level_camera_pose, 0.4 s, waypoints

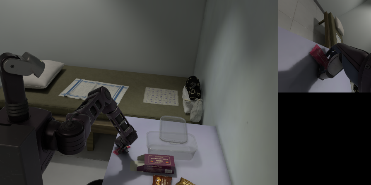R -34 946 1120, 23 94 25, -72 -1 69, 21, tips 13 15 90, 14 61 91, 5 37 62, -9 34 55, -18 33 50. Camera 1695, 3 46 89, 100 -6 0
R491736530523594525428499569021t500500500i500500500m500500500r500500500l500500500

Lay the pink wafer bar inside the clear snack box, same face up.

R492737530523594525428500569004t501505499i501495499m500500495r500500496l501500496
